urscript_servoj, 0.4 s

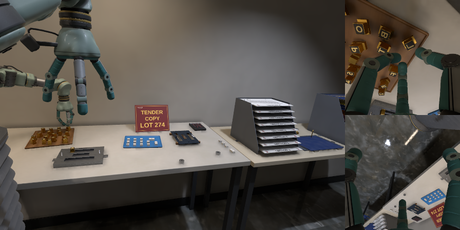R joints 120 36 -82 100 -114 140 108, 421 -165 411, 0 0 -100, 0 100 0, 142, tips 0 -82 147, 71 41 147, -71 41 147. L joints 79 87 -95 68 -110 89 6, 334 701 64, 0 0 -100, 61 79 0, 22, tips 0 34 146, 10 -6 146, -10 -6 147. Torso joints 409. Base. Camera 415 -653 519, 42 86 -29, 90 -43 6
servoj([2.0931, 0.6203, -1.4347, 1.7532, -1.9883, 2.4410, 1.8825]) # right
rq_move(0) # right
set_thumb([0.000, -0.082, 0.147]) # right
set_index([0.071, 0.041, 0.147]) # right
set_middle([-0.071, 0.041, 0.147]) # right
servoj([1.3765, 1.5197, -1.6553, 1.1829, -1.9260, 1.5555, 0.1056]) # left
rq_move(215) # left
set_thumb([0.000, 0.034, 0.146]) # left
set_index([0.010, -0.006, 0.146]) # left
set_middle([-0.010, -0.006, 0.147]) # left
set_torso([0.409])
set_base([0.000, 0.000, 0.0000])

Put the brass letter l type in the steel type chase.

servoj([1.3579, 1.5018, -1.6606, 1.1140, -1.8961, 1.5323, 0.0461]) # left
set_index([0.010, -0.005, 0.146]) # left
set_middle([-0.010, -0.005, 0.146]) # left
